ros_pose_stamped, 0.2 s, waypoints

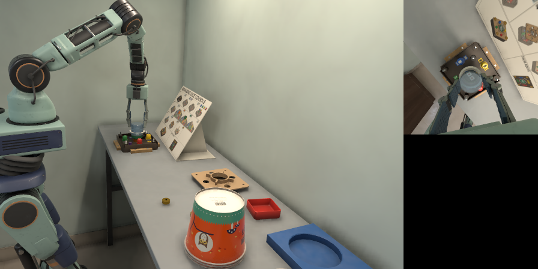R 506 251 115, 0 0 -100, 85 -53 0, 59. Base. Camera -119 -1076 543, 58 75 -31, 80 -59 7
pose: {position: {x: 0.5063, y: 0.2508, z: 0.1148}, orientation: {x: -0.874, y: -0.485, z: 0.000, w: 0.002}}
gripper: {position: 0.0587}
base: {forward: 0.0000, left: 0.0000, turn_left: 0.000}

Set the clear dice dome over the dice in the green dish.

pose: {position: {x: 0.5069, y: 0.2504, z: 0.1126}, orientation: {x: -0.874, y: -0.485, z: 0.000, w: 0.002}}
gripper: {position: 0.0541}
